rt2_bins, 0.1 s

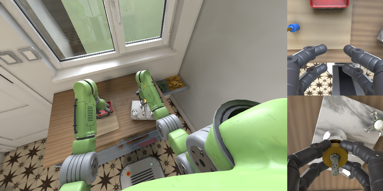R 529 -170 119, 0 0 -100, -100 -1 0, 13, tips 20 -13 145, 18 16 146, -18 15 145, -18 -16 145. L 475 124 191, 0 0 -100, 0 -100 0, 26, tips 18 21 147, 18 -21 147, -18 -21 147, -18 21 147. Base. Camera 104 -24 804, 56 -19 -81, -32 -95 0

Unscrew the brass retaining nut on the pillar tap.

0 128 128 128 128 128 171 255 128 128 128 128 128 128 128 128 128 128 128 128 128 128 128 128 128 128 203 128 128 128 128 128 128 128 128 128 128 128 128 128 128 128
